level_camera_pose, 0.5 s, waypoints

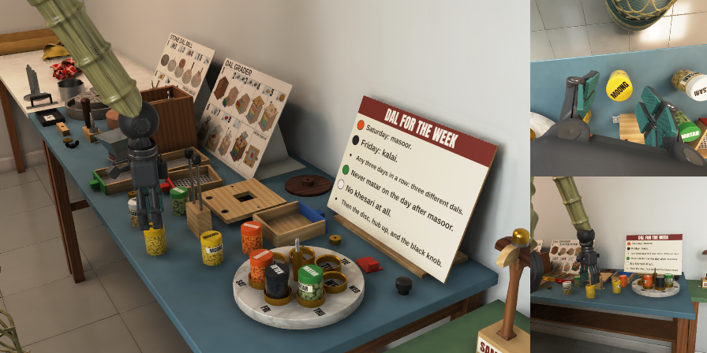R -292 660 1259, 0 100 -1, -13 1 99, 70. Base. Camera 757, -2 41 91, 100 4 0
R427665565500600499487501599070 B500500500

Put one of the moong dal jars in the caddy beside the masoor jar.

R427676565
